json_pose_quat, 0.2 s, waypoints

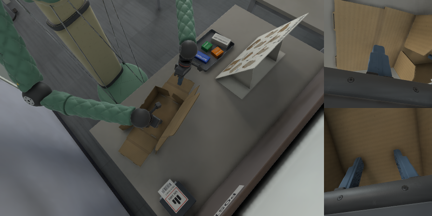R 665 -202 17, -2 34 -94, 100 6 0, 60. L 660 44 49, 3 -39 -92, 6 -92 39, 0. Base. Camera 941 -374 929, -29 25 -93, 80 59 -9
{"right": {"position": [0.665, -0.202, 0.017], "rotation": [0.127, -0.675, -0.717, -0.120], "gripper": 0.060}, "left": {"position": [0.660, 0.044, 0.049], "rotation": [0.197, 0.980, 0.031, 0.010], "gripper": 0.000}, "base": [0.000, 0.000, 0.000]}

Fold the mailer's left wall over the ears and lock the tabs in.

{"right": {"position": [0.664, -0.202, 0.007], "rotation": [0.127, -0.674, -0.717, -0.122]}, "left": {"position": [0.646, 0.101, 0.043], "rotation": [0.058, 0.998, 0.032, 0.003], "gripper": 0.001}, "base": [0.000, 0.000, 0.001]}
